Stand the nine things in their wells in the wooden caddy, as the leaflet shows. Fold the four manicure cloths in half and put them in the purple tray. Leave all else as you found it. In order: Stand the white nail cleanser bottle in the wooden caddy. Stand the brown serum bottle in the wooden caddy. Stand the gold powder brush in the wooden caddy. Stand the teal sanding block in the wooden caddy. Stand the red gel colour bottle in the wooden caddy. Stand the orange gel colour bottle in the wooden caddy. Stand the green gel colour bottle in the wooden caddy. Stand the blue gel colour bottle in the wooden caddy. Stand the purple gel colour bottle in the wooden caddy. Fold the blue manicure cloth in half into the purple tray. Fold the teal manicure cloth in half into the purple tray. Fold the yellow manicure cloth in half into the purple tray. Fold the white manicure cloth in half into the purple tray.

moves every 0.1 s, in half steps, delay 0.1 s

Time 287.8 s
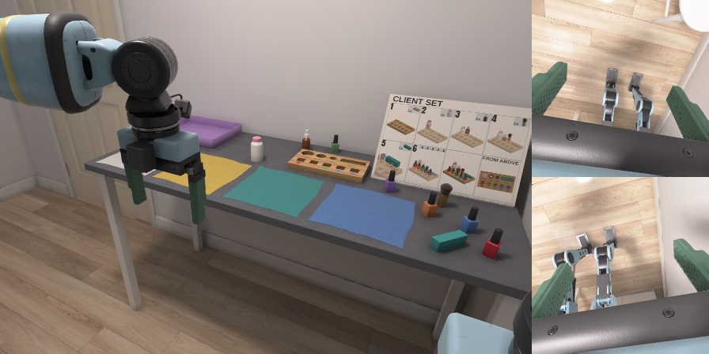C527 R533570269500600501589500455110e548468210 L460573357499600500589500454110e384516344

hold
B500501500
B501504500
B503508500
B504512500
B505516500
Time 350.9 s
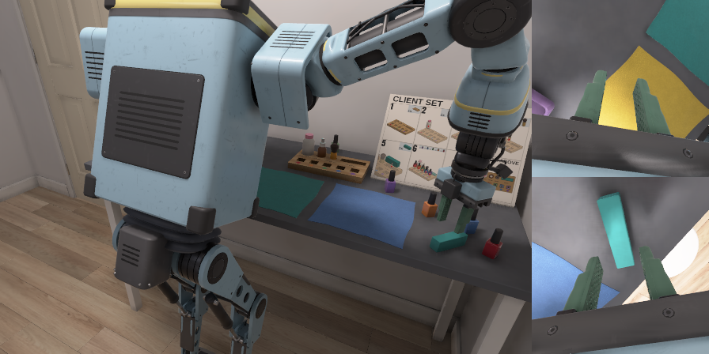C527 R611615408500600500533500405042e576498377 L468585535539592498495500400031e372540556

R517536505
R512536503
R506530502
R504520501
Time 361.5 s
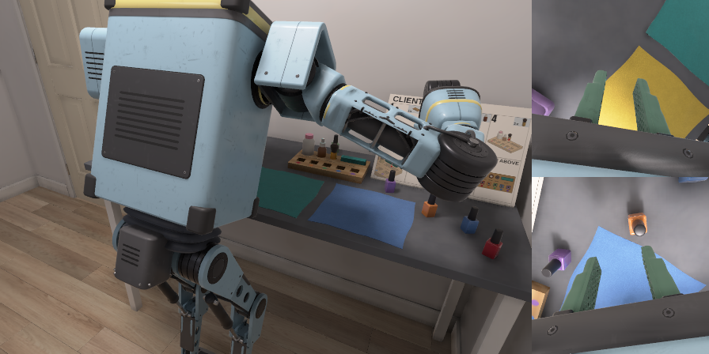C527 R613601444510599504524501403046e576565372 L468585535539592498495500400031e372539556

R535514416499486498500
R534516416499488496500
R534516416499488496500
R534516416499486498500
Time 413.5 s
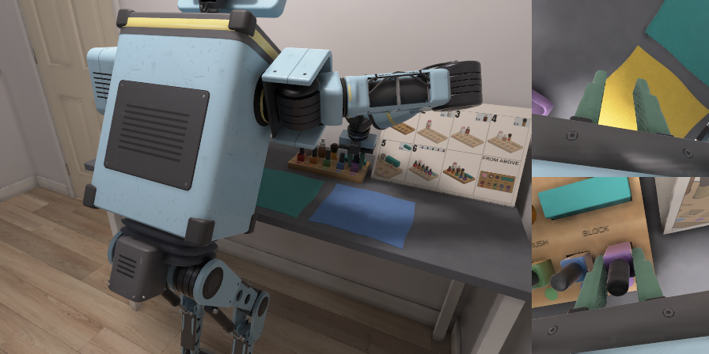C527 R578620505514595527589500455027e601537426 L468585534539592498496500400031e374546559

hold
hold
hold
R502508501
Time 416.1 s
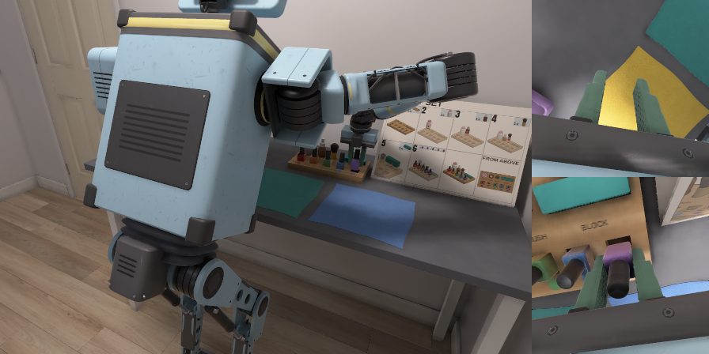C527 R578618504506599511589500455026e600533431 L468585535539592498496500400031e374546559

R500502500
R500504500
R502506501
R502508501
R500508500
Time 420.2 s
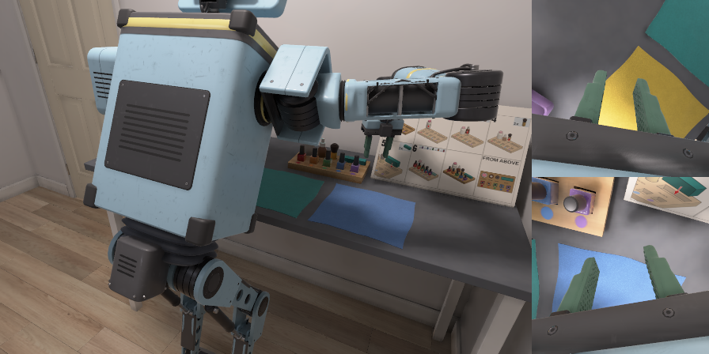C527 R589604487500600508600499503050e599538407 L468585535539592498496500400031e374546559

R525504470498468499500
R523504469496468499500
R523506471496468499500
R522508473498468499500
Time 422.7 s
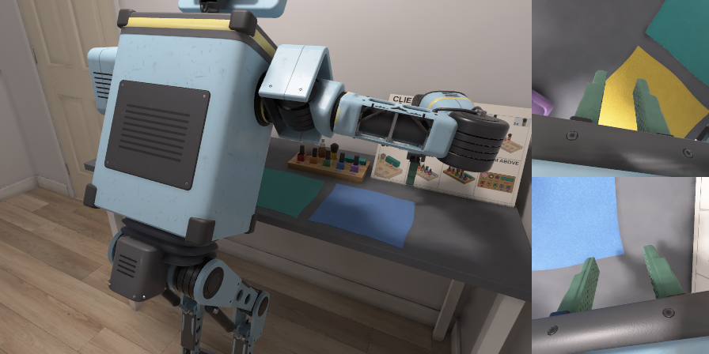C527 R608613463500600499545500589050e592555388 L468585535539592498496500400031e374546559

Re496526499
Re494534498
Re495538505
Re493538502
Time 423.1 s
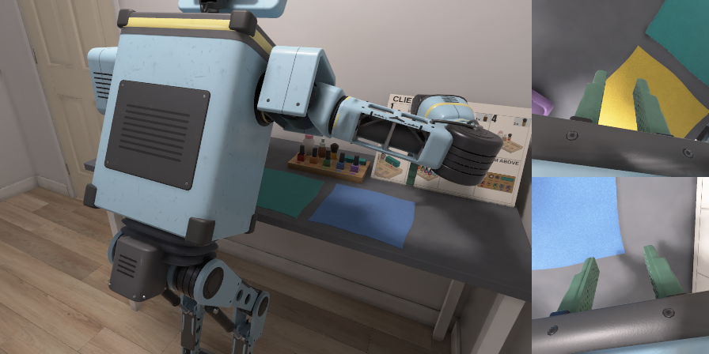C527 R608612463500600500545500589050e591560388 L468585535539592498496500400031e374546559

Re492544506
R502500501e489552509
Re488556513
Re486558515
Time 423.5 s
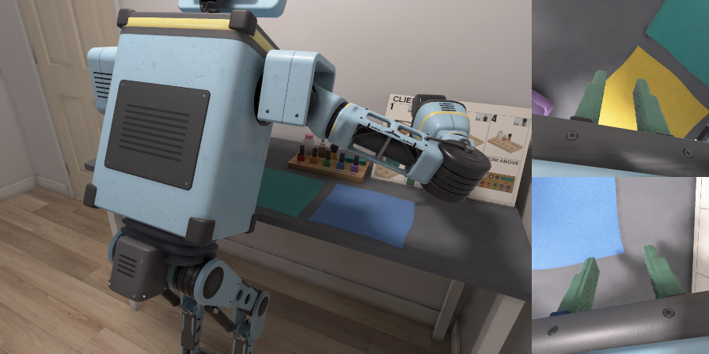C527 R608612463500600500545500589050e588572390 L468585535539592498496500400031e374546559

Re485560519
R499498502501500498500e483558524
Re483550522
hold
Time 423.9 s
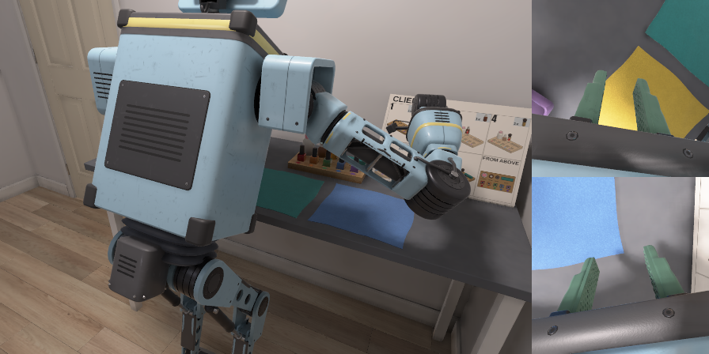C527 R608612463500600500545500589050e585585395 L468585535539592498496500400031e374546559

hold
hold
R499500502
R501500504 B499500499
R500500508500498500500 B499500497
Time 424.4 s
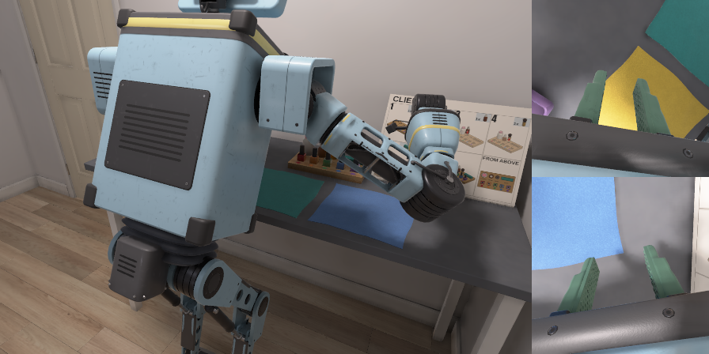C527 R608613463500600500545500589050e585585395 L468585535539592498496500400031e374546559

R499500512 B499500495
R500500516500498500500 B498500494
R500500523500496500500 B497499492
R497500526 B497499491
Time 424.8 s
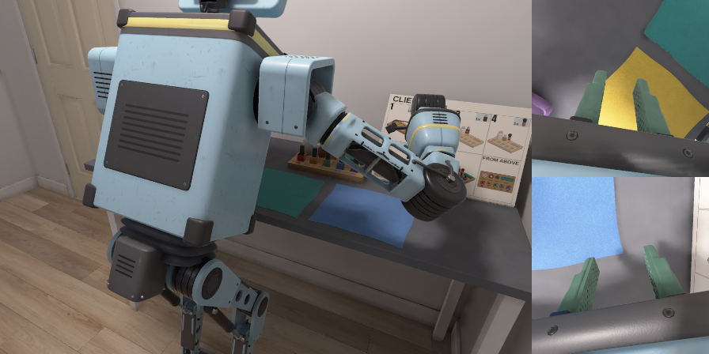C527 R608612464500600500545500589050e585584395 L469585534539592497494500400031e376546560

R498500529502496501500 B497499489
R499500535502494501500 B496500488
R498500539500494500500 B496500486
R497500543500494500500 B495499485
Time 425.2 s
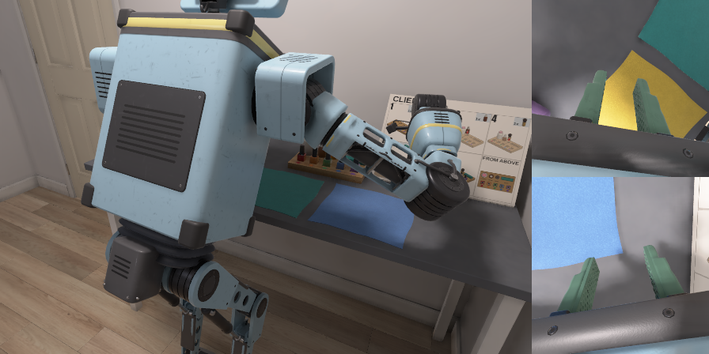C527 R608613464500600500545500589050e586584395 L472585532539592496490500400031e380546561

R497500547500494500500 B495499483
R497500549500492500500 B494499482
R496500551500492500500 B494499481
R495500555502492501500 B494499480
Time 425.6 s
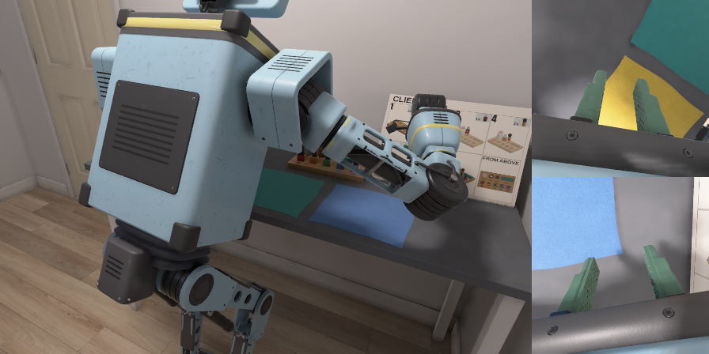C527 R608613464500600499545501589050e586585395 L476585529538592494486500401031e384546562

R497500557502492501500 B494499479
R496500561501492498500 B493499478
R495500563501492498500 B493499478
R495500563500490500500e507498558 B493499477
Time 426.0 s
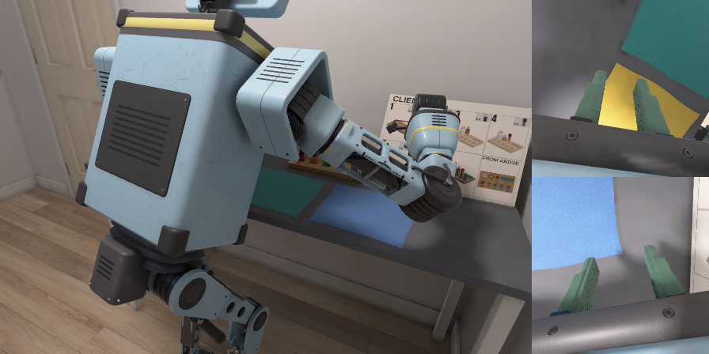C527 R608613464500600500545500589050e583587397 L481585524538592491479500402031e394546564

R495500563500490500500e507496556 B493499477
R496500565500490500500e507498558 B492499476
R496500567500490500500 B492499476
R494498567502490499500 B493499476
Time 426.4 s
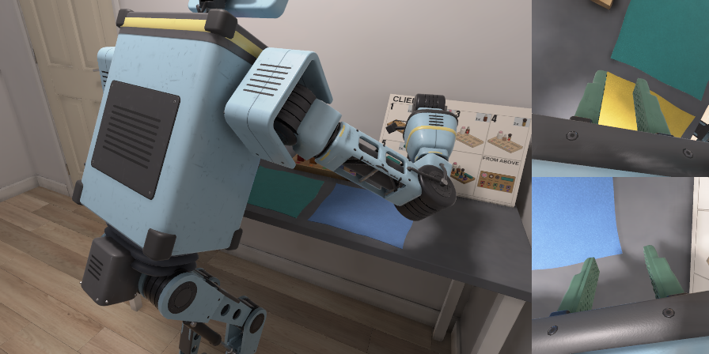C527 R608613464500600499545501589050e581586398 L485585519537592489473500404031e400546565

R494498567502490499500 B493499476
R496500565500492500500 B492499476
R495500565500492500500 B492499476
R495500563501490498500 B493499477
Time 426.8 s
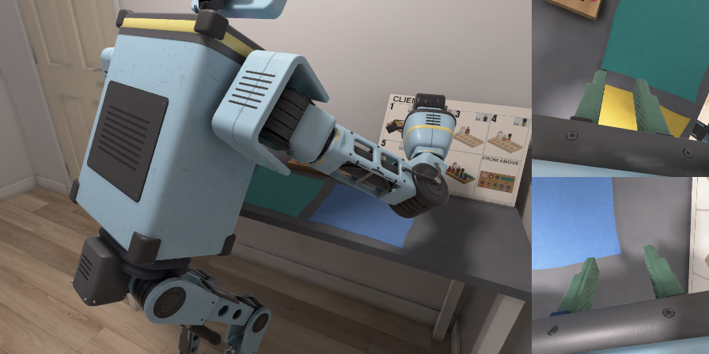C527 R608613464500600500545501589050e577585399 L491585513536592486465500406031e410546566

R495500563500490500500 B493499477
R498500562500492500500 B493499478
R496500559501492498500 B493499478
R495498557501492498500 B494499479
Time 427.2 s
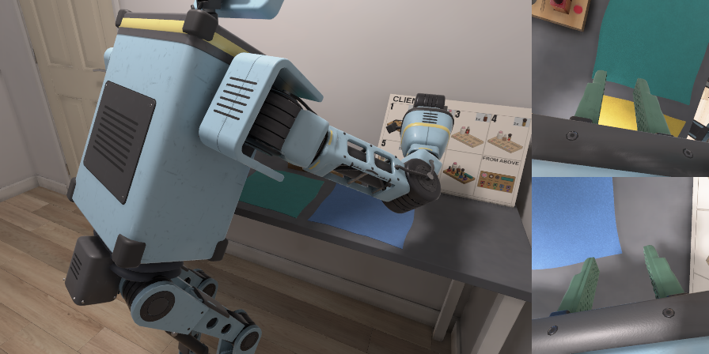C527 R608613464500600500545501589050e574583400 L494585508535592484459500409031e416546565

R496498553500492500500 B494499480
R498500551502492501500 B494499482
R497500549502494501500 B494500483
R496500545500494500500 B495500484
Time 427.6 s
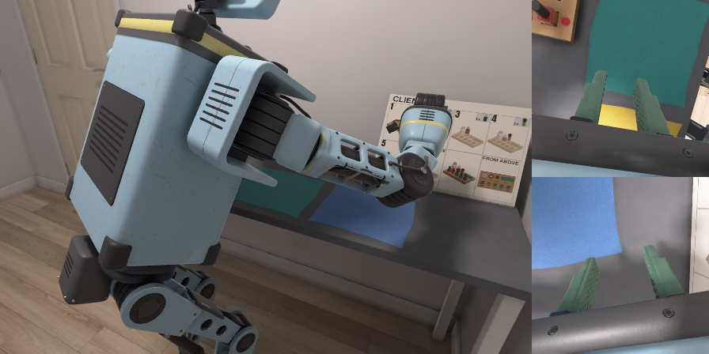C527 R608613464500600500545500589050e570580401 L497585503534592482454500411031e423546565

R497500541501494498500 B496499485
R498500537501494498500 B496499486
R499500533500496500500 B496499487
R498498531500496500500 B497500489
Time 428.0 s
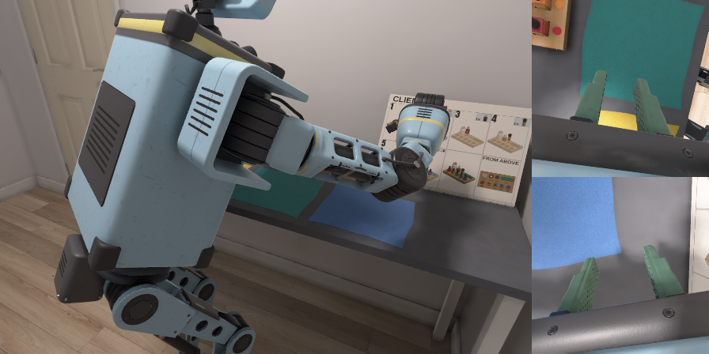C527 R608613463500600500545500589050e567578402 L500585499533592480450500414031e428546564

R499500525500496500500 B497500491
R500502521500496500500 B497500493
R500500515 B498499494
R499498510 B499499496
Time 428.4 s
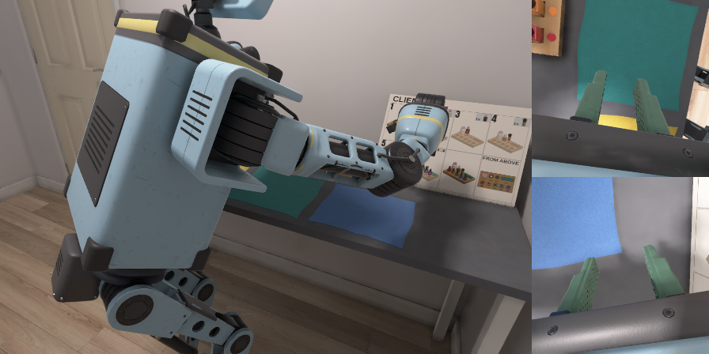C527 R608613464500600500545500589050e564575403 L501585496533592479447500415031e432546564

R500500506
hold
hold
hold
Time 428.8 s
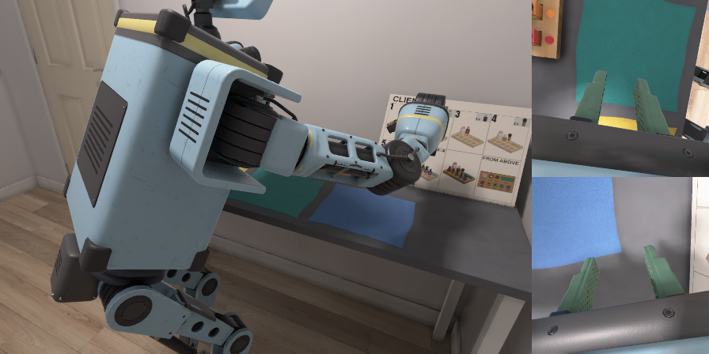C527 R608613463500600500545500589050e564574403 L501585495533592479446500416031e432546564

hold
R497498489 L515508490501500502519
R494496476 L532518476504498507500
R494496461 L548526461507496512500
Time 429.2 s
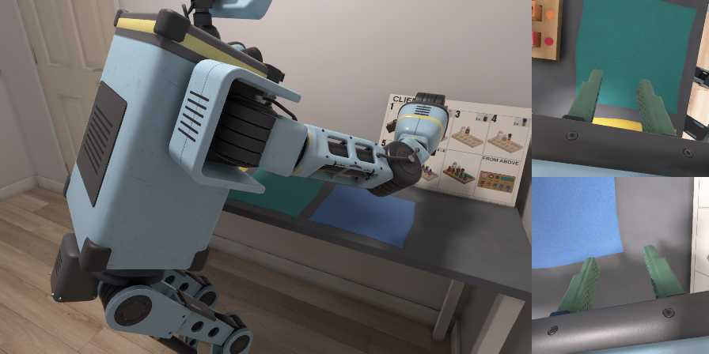C527 R607612461500600500545500589050e564576400 L504587493531593480447499415050e439547562

R492494452e510512449 L558532456508496515500
R491494450e512504441 L561534452508496515500
R489494451e513498439 L561534452508496515500
R489492451e510494441 L561534452510496515500
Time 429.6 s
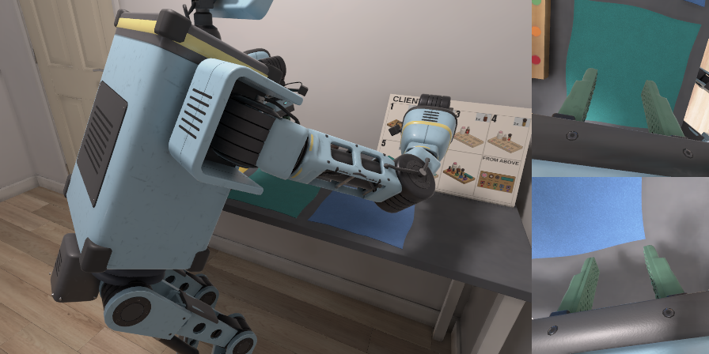C527 R606611452500600500545500589050e566578391 L516593484521597486449499414050e457548556

R489494451e510490441 L561534452508496515500
R489492451e508486440 L561532452509496513500
R489494451e508486442 L559534452509496513500
R489492451e506482441 L561532452508496515500
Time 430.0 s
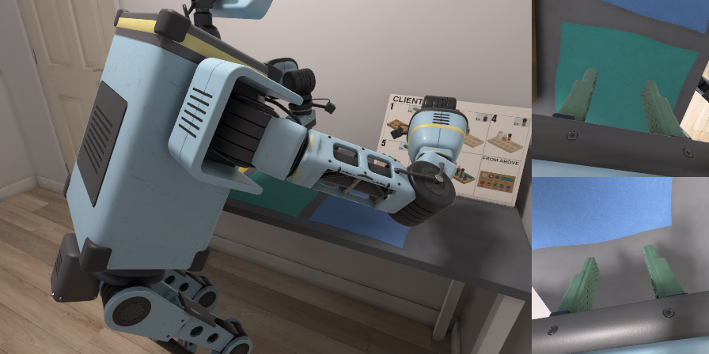C527 R603609440501600500545500589050e568575374 L531601472509599495452500412050e481549538

R490494454e503480445 L558532454508496515500
R492492462e502480457 L547524463508498510500
R495496474e502486471 L532518474505498505500
R497498489 L513510489
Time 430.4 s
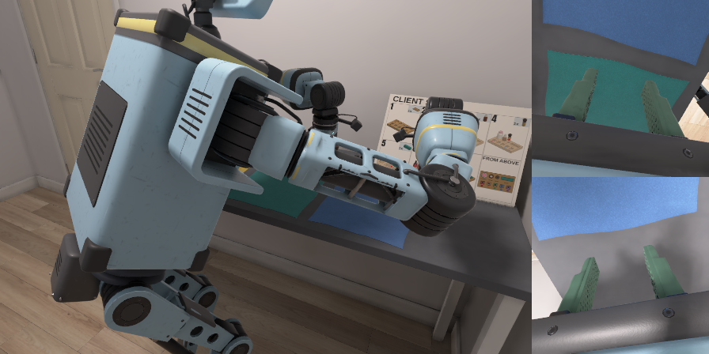C527 R602607432500600500545500589050e569571364 L541607464500600500454500411050e492551524

R499498498 L502502499500500500500
hold
hold
R496512501 L505512497
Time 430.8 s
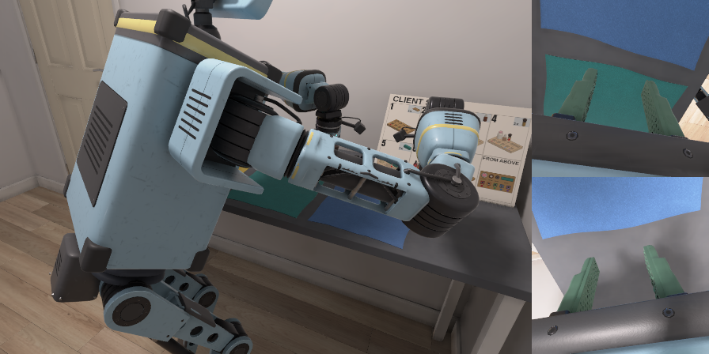C527 R601607431500600500545500589050e569571364 L542607464500600500454500411050e492551523

R491524504500502500500 L510524494500502500500
R488536505 L513536491
R486544506500502500500 L515542490500502500500
R483548508 L515548490500502500500
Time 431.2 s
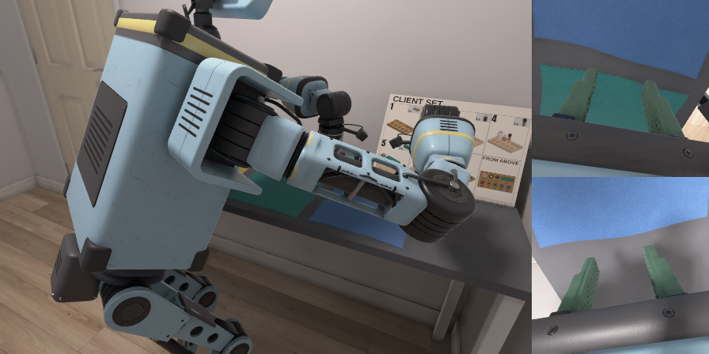C527 R599614432500600500547500588050e567574363 L544614462500600500453500412050e493555520

R483548508500504500500 L515548490501504498500
R484548506 L515548490
R486548505 L513548491500502500500e505518481
R493538502 L507538496
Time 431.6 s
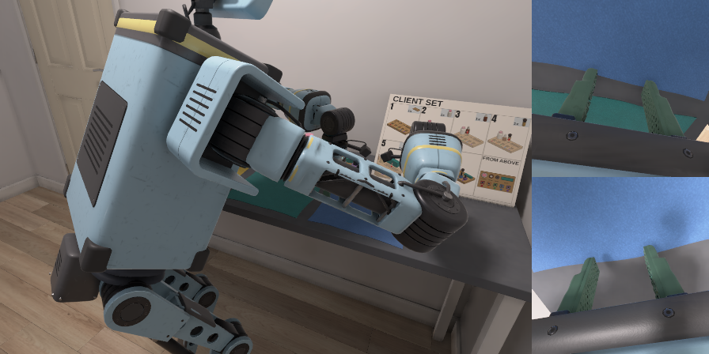C527 R596625434500600500548500588050e565579363 L547625460500600500451500413050e495560516

R498526501 L502526499
L500514500
R500504500
hold
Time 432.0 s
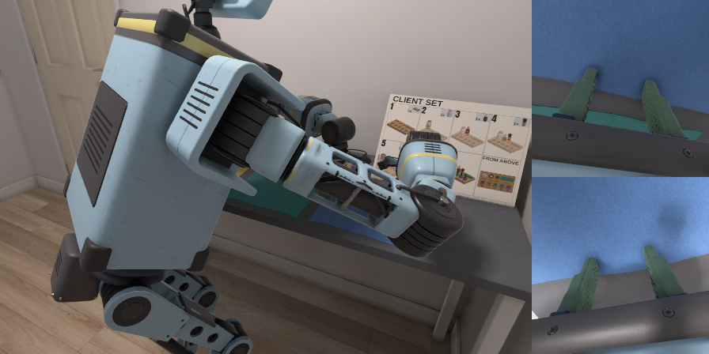C527 R595629434500600500548500588050e565581363 L548629460500600500451500413050e495562515

hold
R500502500 L500500500
L500502500
R500504500 L500504500
R499504502 L500506500
R499506502 L500506500
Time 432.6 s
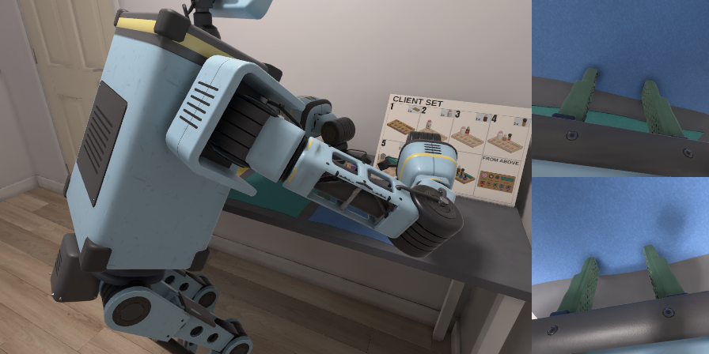C527 R595629434500600500548500588050e565581363 L548629460500600500451500413050e495562515

R500506500 L500504500
L500504500
R501502498
L500502500
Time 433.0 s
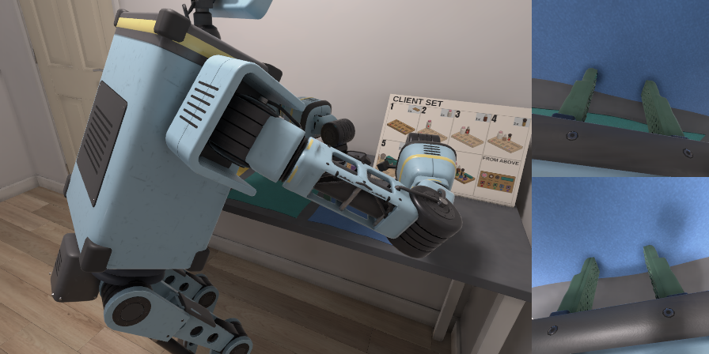C527 R595630434500600500548500588050e564581363 L548630460500600500451500413050e495563515

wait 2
R500502500500502500497 L500502500500500500497
R500504500
R500504500500500500497
L500502500500500500497
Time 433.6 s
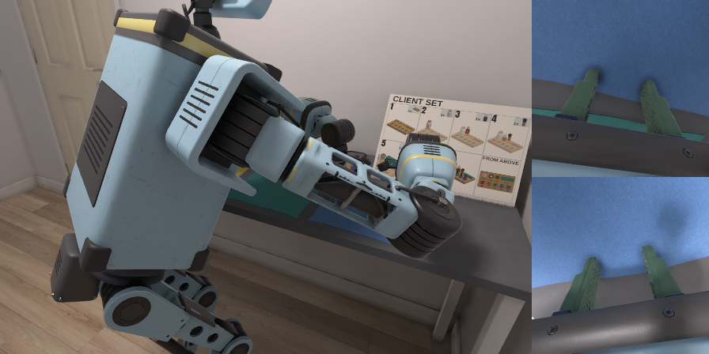C527 R595630434500600500549500587045e564581363 L548630460500600500451500413047e495563515

R502504501500500500497
L500502500500500500497
R501504502500500500497
L501502502500500500497
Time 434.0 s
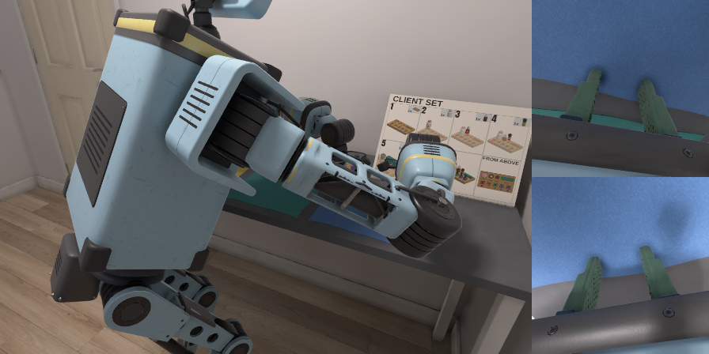C527 R595630434500600500549500587043e564581363 L548630460500600500451500413042e495563515

R500504500502500501497
L502502501500500500497
R500504500500498500497
L500502500500500500497
